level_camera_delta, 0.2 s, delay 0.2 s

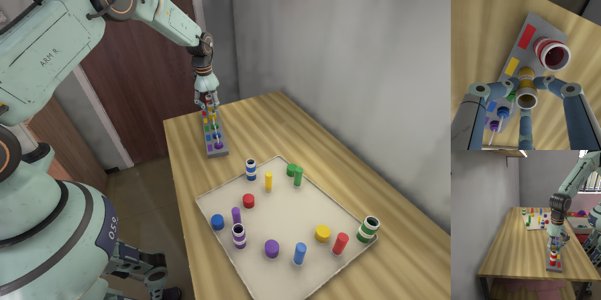R -114 473 815, 0 100 1, 99 0 13, 24, tips 0 -19 146, 18 10 146, -18 10 145. Base. Camera 551, -7 66 75, 99 11 0

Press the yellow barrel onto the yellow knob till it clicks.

R500494500500500500485t500512495i485491494m514492495 B500500500
